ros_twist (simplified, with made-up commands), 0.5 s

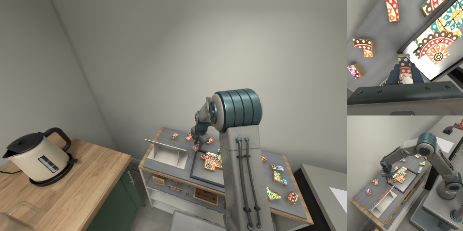R 535 168 915, 1 0 -100, -65 -76 0, 28. Base. Camera 6 174 1555, 75 22 -62, 28 -96 0

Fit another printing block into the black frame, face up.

twist: {linear: {x: -0.133, y: -0.223, z: -0.006}, angular: {x: 0.01, y: 0.00, z: -1.32}}
gripper: {position: 0.001}
cmd_vel: {linear: {x: 0.000, y: 0.000}, angular: {z: 0.000}}
